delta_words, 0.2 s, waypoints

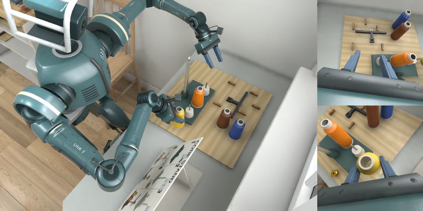R 81 904 598, 61 77 17, 26 0 -96, 49. L 258 844 852, 45 74 -49, -73 -1 -68, 52. Base. Camera 1770, -1 81 58, 100 1 0

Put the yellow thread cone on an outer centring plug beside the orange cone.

R right 13 up 46 away 16 ccw 2 close 3 L down 1
